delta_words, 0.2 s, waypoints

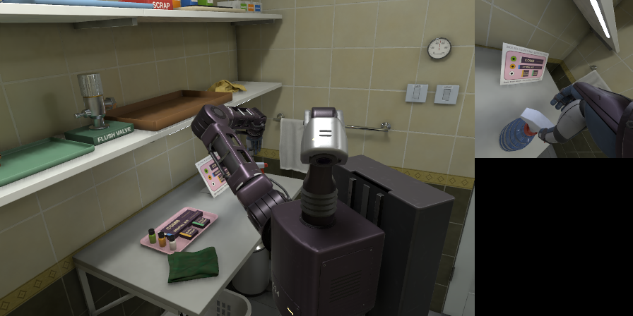R 34 467 1200, 0 100 0, -4 0 100, 46, tips 13 11 105, 18 69 105, 3 69 105, -10 69 102, -23 71 91. Base. Camera 1564, -2 37 93, 100 4 0

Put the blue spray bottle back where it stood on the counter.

R down 24 near 1 tipaway 0 close 16t501510499i500496499m500498500r500498500l500498500 B500500500
